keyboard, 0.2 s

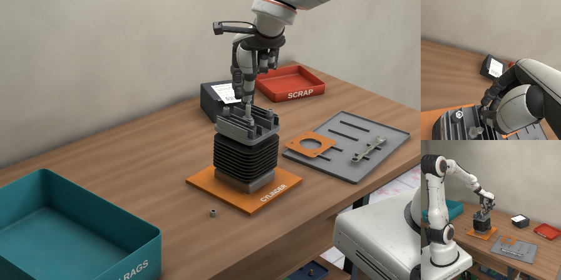R 97 690 1445, -1 100 -1, -16 0 99, 7, tips 22 51 176, 34 79 179, 9 79 177, -15 60 80, -31 59 72. Base. Camera 904, 1 49 87, 100 -2 0

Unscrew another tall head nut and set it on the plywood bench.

> r2 e13 z8 index 0 3 0 middle 0 2 0 ring 1 -3 5 little 0 -2 4
